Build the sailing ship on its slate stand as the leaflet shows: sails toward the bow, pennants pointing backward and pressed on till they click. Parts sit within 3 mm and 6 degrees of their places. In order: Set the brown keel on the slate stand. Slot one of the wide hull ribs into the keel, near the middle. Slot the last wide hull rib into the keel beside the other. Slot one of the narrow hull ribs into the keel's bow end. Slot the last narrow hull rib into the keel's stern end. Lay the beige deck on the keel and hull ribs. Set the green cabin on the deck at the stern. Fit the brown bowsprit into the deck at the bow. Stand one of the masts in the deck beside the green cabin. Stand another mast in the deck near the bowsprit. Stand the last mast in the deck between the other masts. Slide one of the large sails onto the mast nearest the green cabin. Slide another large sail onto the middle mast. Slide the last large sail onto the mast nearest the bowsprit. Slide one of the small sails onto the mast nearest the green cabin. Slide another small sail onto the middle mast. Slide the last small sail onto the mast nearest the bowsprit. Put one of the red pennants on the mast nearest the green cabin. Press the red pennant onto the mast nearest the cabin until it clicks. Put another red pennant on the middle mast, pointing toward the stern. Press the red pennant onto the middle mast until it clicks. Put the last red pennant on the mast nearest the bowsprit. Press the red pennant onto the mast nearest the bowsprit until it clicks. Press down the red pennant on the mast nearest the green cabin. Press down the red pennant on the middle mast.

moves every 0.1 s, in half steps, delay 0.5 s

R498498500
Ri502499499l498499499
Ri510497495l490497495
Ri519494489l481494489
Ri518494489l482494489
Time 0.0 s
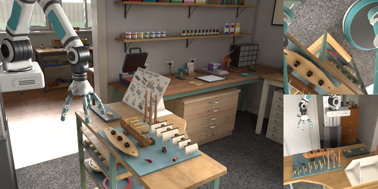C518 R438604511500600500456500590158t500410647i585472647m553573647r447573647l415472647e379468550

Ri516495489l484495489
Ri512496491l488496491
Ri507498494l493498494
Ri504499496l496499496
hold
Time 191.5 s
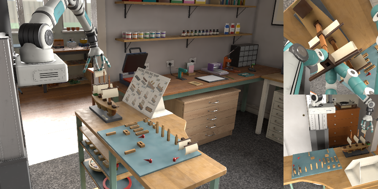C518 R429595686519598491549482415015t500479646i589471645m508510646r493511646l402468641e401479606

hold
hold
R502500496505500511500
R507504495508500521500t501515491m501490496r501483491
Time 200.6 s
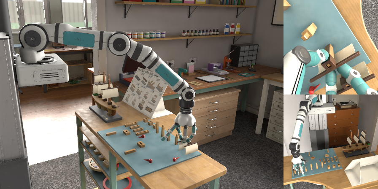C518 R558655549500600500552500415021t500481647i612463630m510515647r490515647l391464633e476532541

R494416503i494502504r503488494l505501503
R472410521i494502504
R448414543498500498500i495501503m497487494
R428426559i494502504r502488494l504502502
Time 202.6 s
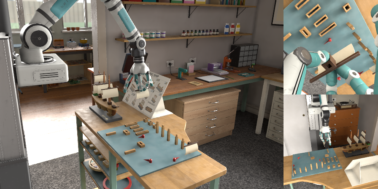C518 R500600599510599497552492415018t500483647i589471645m508514646r491514646l411471645e440462564

R411446570498500498500
R413444570500500496500
R413444572500500496500
R414452578498500498500
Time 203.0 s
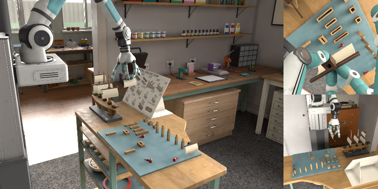C518 R481589615512599496551490415018t500483647i589471645m509514646r491514646l411471645e425453567

R419462587498500498500
R430482598498500498500m502486494r498487495
R442498605500500498500
R454516608500498498500
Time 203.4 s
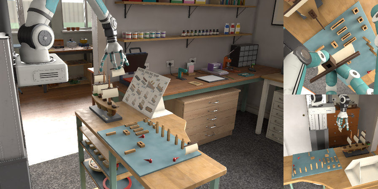C518 R462577631516599495551488415018t500482647i589471645m509514646r491514645l411471645e412449568

R462530603500498496500
R475552568500500498500
R487566529
R498548502
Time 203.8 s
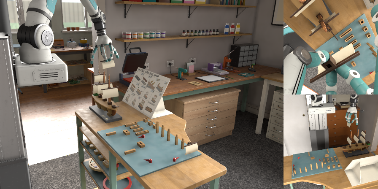C518 R446571651518598493551485415018t500482647i589471645m509514646r491514645l411471645e405450574

R500516496m503486494r497487495
hold
hold
hold
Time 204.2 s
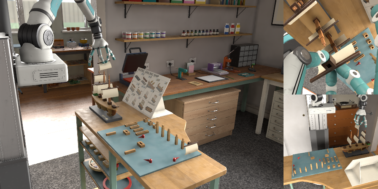C518 R439580669520598492550483415018t500482647i589471645m509514646r491514646l411471645e404461590

hold
hold
R499498494
hold
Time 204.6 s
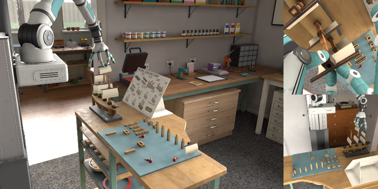C518 R439584669520598493551484415018t500482647i589471645m510514646r491514646l411471645e405464593

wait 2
R500510496502500500500t500518489m503486495r496487495
R501520494504502500500
R501520494
R498512496
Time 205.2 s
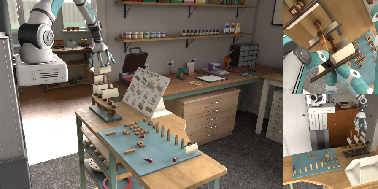C518 R439584669520598493551484415018t500482647i589471645m510514646r491514646l411471645e405464593

R498508496
R498508496
R498508498
R496508498
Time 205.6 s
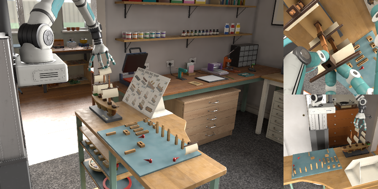C518 R439587669520598495550485415018t500482647i589471645m510513646r490514646l411471645e405464593

R496510498502500502500
R498510498502500504500
R502506496502500504500
hold
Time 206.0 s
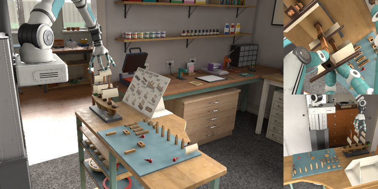C518 R439590669520598495550485415018t500482647i589471645m510513646r490514646l411471645e405465594

R498498496
hold
hold
hold
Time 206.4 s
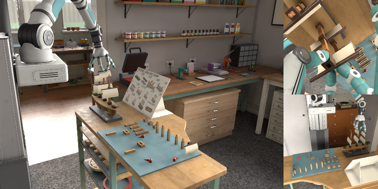C518 R439592669518598495550487415018t500482647i589471645m510513646r490514646l411471645e406466595

R502500496503498508500
R506504497504498518500
R509508495504498522500
R506512497504500518500
R502516496503500512500
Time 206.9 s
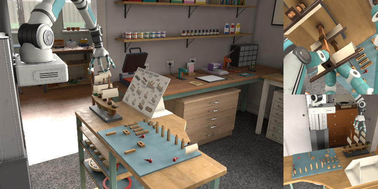C518 R439592669517598496550487414018t500482647i589471645m510513646r490514646l411471645e406466595

R498518496
R498514498
R498510498
hold
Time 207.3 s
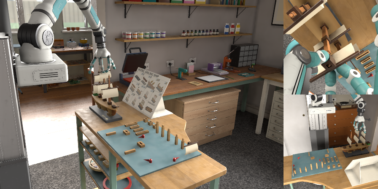C518 R440594669507600498552495415018t500482647i589471645m510513646r490514646l411471645e410467594

hold
hold
Rt500515492m498493496r501493497
Rt500505498m501497499r499497499
